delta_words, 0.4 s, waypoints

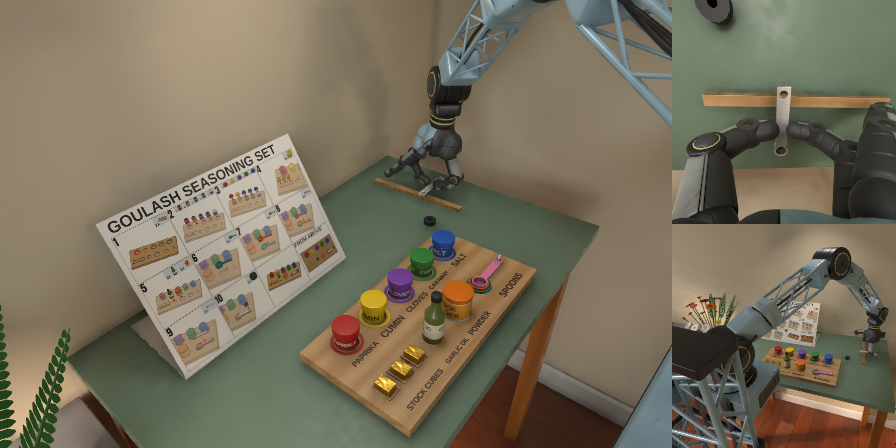R 219 657 1093, -7 100 6, -77 -9 63, 7, tips 0 -18 157, 30 115 165, 0 13 160, -30 118 162. Camera 686, -3 58 82, 100 5 0

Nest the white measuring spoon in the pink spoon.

R up 20 tipaway 0 close 7t500505498i500502498m500493496r500492505
